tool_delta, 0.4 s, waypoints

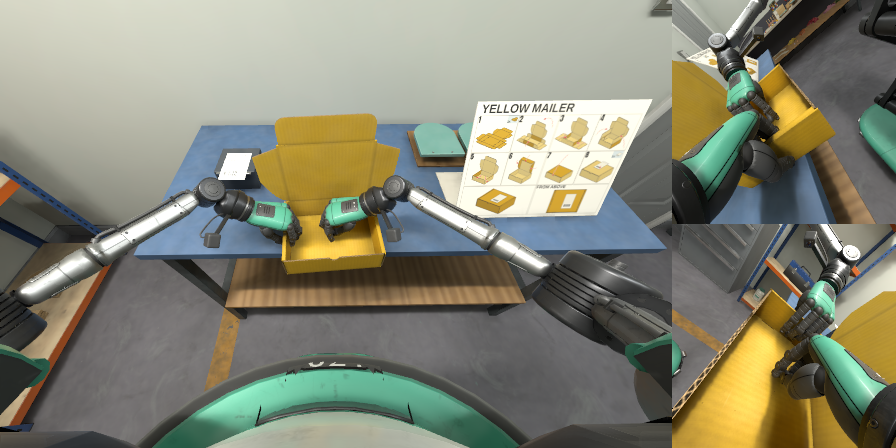R -9 547 348, -23 97 5, -97 -23 -4, 0, tips 14 52 118, 26 48 124, 3 48 123, -12 51 121, -27 53 110. L -122 537 322, 17 99 0, -98 17 -5, 4, tips 15 -34 124, 20 -53 125, 5 -53 125, -12 -52 123, -28 -53 110. Base. Head -1 52. Camera 563, 0 82 58, 100 0 0

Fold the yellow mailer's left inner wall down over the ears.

R503493515502500500500t494493503i503505502m499505502r500500500l500500500 L497499493503499499496t502470487i500516492m500508495r501507496l502504499 B500500500
